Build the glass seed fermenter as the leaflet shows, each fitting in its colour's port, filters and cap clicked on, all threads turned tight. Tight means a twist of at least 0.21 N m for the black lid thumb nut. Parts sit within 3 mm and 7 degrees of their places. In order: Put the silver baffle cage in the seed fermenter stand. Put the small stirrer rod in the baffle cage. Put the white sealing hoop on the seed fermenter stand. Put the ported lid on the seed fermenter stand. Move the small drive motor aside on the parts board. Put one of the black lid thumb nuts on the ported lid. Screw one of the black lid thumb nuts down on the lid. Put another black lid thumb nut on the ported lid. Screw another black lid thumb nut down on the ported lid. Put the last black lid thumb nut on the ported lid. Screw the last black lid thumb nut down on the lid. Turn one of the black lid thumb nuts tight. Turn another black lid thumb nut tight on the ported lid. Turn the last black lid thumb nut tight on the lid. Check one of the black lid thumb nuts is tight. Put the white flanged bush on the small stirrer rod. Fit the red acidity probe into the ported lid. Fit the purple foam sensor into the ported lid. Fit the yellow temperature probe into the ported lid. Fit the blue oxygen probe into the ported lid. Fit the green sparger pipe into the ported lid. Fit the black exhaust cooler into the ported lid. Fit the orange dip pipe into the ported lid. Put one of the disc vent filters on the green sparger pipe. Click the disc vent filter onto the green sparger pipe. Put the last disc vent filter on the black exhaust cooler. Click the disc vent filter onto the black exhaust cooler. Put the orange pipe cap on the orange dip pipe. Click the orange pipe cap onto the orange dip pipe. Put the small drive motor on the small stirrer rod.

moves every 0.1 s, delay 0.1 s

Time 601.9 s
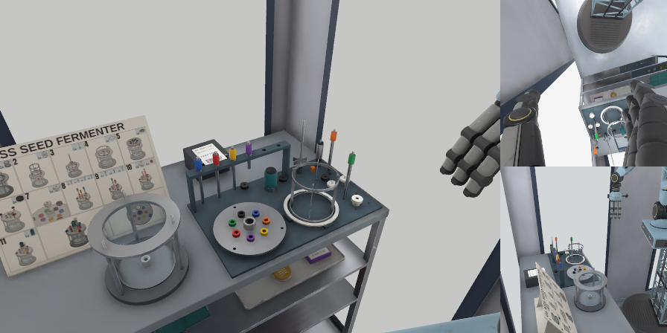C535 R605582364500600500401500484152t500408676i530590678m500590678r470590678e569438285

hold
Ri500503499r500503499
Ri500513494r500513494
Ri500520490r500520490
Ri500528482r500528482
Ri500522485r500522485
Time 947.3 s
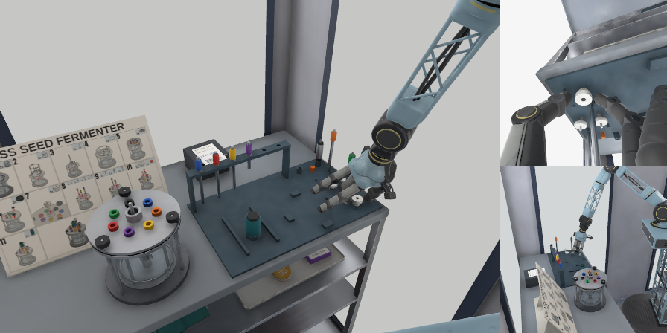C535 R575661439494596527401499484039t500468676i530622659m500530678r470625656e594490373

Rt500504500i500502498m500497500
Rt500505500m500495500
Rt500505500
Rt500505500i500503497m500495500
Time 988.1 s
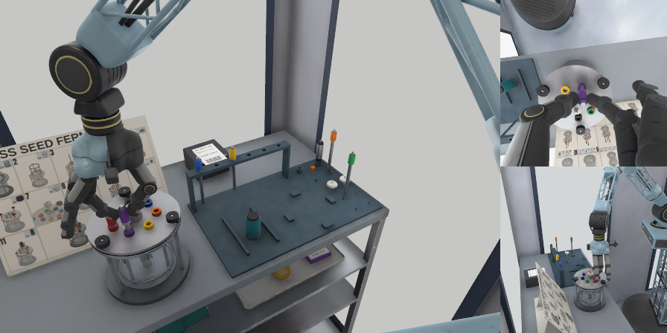C535 R434612373495600497406495467011t500480675i530594676m500515678r470595676e527474355

R500507500
R500505500
R500504500
R500503500
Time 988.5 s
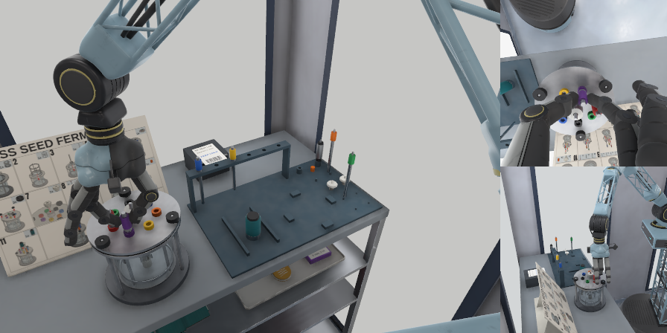C535 R434615373495600497406495467011t500480675i530594676m500515678r470595676e526475356

hold
hold
hold
Rt500507498m500488496
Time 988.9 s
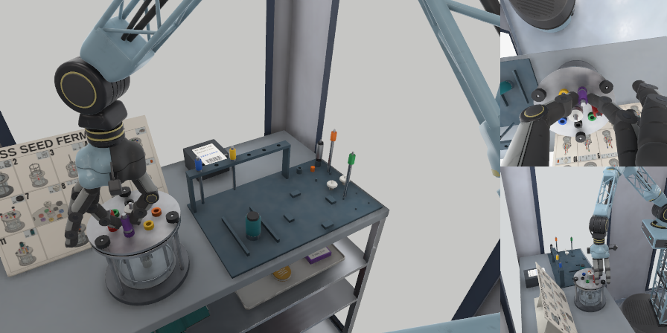C535 R434616373495600497406494467011t500480675i530594676m500515678r470595676e526475356

Rt500501500m500499500
Rt500499500m500501500
R501499500
Rt500499499m500500499
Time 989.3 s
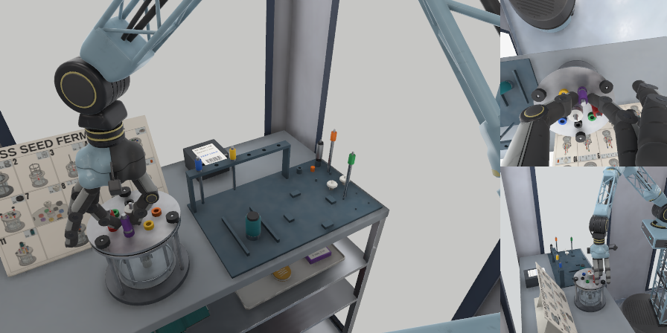C535 R434616373495600497406494467015t500479676i530594676m500517679r470595676e526475356

Rt500499499m500500499
Rt500495500m500504500
Rt500493501i500514493m500508500r500514492
Rt500494501i500517491m500507500r500517491
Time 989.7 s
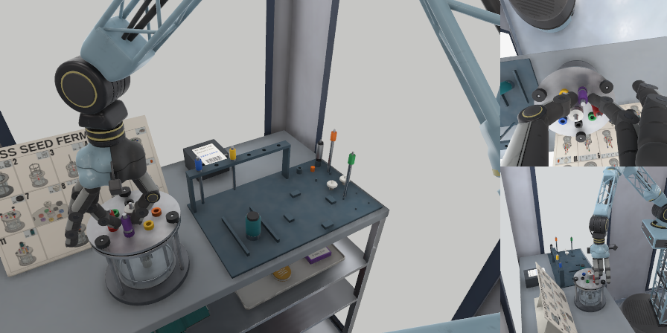C535 R434616373495600497406494467019t500476675i530594676m500519678r470595676e526475356

Rt500498501i500517490m500504500r500517490
Rt500501500i500516489r500515490
Ri500514490r500513490
Ri500511492r500511492
